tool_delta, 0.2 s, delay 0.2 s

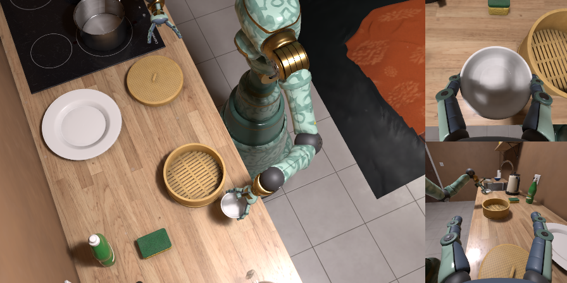R -131 1337 940, 25 9 -96, -96 -8 -26, 83, tips 0 -49 96, 0 49 97. L 89 1475 434, -58 78 -23, -36 1 93, 77, tips 0 48 97, 0 -40 97. Camera 1587, 1 92 40, 100 -2 0

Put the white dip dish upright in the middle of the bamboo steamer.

R500500500500500500500 L533592526499500500485t500483504i500527499
